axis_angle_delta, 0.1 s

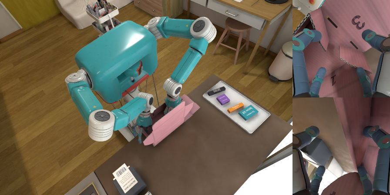R 380 -179 834, 33 -51 -79, 85 53 1, 92, tips 0 -52 123, 51 0 124, 0 53 123, -52 0 123. L 385 53 839, 2 -1 -100, 4 100 -1, 86, tips 0 50 123, 48 0 123, 0 -49 123, -50 0 124. Base. Camera 741 -309 1739, -49 28 -82, 66 74 -14

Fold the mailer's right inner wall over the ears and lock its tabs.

right position: 0.2 0.3 0.1; rotation: -0.13 0.09 0.99 4.1; gripper: 7.6; thumb: 0.0 0.7 0.0; index: -1.1 0.0 -0.1; middle: 0.0 -1.0 0.0; ring: 1.0 0.0 0.0
left position: -0.2 0.2 -1.2; rotation: 0.39 0.91 -0.12 1.3; thumb: 0.0 0.0 0.0; index: 0.6 0.0 0.1; middle: 0.0 0.0 0.0; ring: -0.1 0.0 0.1
base: 0.0 0.0 0.0
